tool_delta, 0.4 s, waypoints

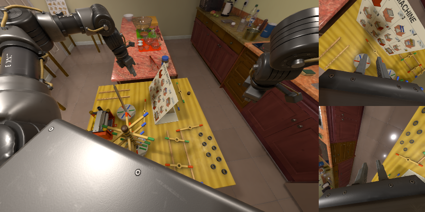R 392 342 304, 42 86 28, -60 49 -63, 26. L -164 413 554, 22 97 11, 68 -7 -73, 27. Base. Head 22 54. Camera 762, 0 81 59, 100 0 0

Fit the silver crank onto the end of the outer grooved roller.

R500500500 L560606462505512536500 B500500500 E500500
